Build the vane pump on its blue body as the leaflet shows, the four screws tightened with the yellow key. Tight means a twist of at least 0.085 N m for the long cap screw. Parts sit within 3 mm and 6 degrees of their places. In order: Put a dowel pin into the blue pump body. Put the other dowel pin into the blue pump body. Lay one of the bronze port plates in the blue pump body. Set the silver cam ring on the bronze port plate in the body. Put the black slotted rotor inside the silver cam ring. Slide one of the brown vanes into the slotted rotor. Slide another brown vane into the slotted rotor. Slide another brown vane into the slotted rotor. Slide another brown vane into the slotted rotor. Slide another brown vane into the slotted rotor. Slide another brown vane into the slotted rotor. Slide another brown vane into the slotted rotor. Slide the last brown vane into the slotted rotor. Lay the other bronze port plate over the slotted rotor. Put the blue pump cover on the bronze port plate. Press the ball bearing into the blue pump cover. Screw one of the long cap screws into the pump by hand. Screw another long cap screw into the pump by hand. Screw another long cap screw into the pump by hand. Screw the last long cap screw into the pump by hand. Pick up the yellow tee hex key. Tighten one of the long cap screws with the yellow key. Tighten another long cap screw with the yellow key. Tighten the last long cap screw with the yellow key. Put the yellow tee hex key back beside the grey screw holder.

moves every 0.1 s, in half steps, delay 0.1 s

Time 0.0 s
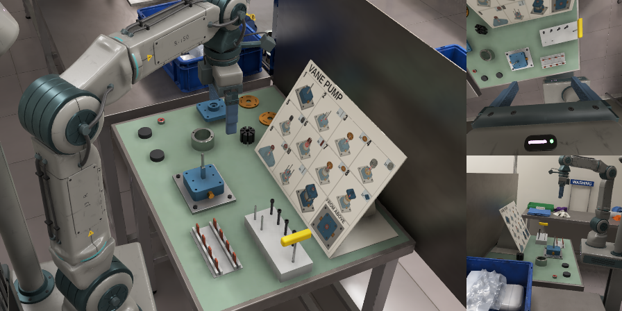C540 R497673488501600500530500404110e439625422

hold
R500496500
R500484500e500484500
R500468500e500466500
R500452500e500456500
R500448500e501456502
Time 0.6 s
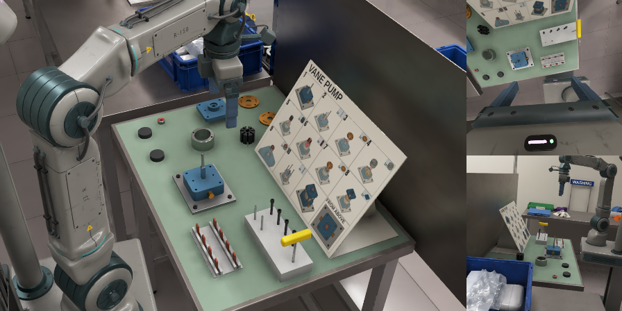C540 R497667488501600500530500404110e439620422

R500450500e500456500
R500454500e500456500
R500456500e500456500
R500456500e500456500
R499458498e500456500
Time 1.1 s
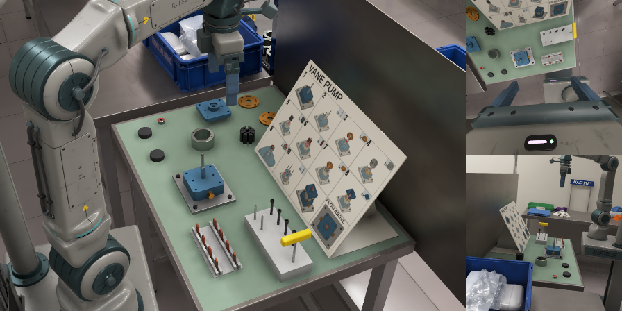C540 R497654488501600500530500404110e439608422

R499462498e499458498
R500472500e499458498
hold
hold
hold
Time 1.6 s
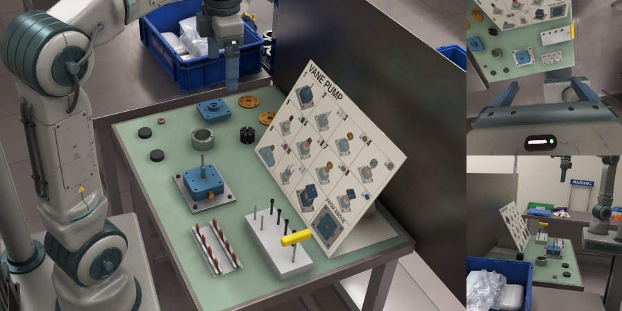C540 R497649488501600500530500404110e439600422

hold
hold
R513512485500502500460
R527530468500506500460
R544546450500510500460
R552556440500512500460
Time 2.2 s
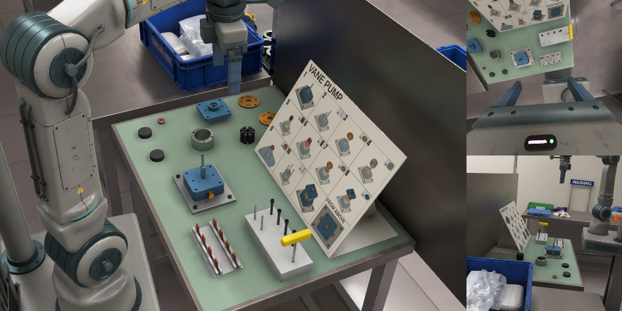C540 R501653483501600500527500404070e438600421

R558560433500514500500
R558560428500516500500
R559558426500516500500
R557556422500514500500
R554552419500514500500
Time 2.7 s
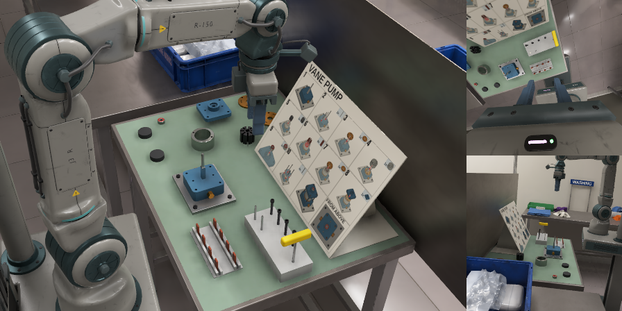C540 R516669465500600500514500401040e441600421

R552546416500514500500
R551540412500514500500
R548534407499514498500
R541520401499516498500
R533510396500516500500
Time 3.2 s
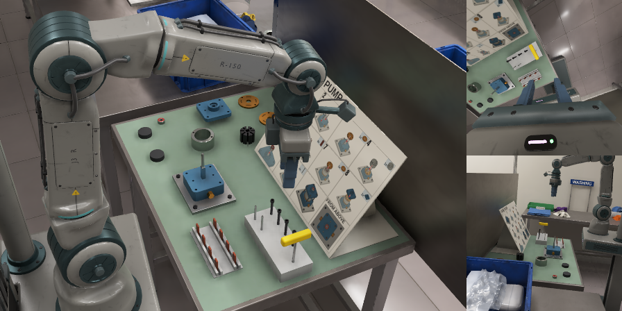C540 R529680441500600500501500400040e446601421

R526504395500514500500
R518500392499514498500
R508498389497514499500
R504500389498514501500
R499500389500514500500
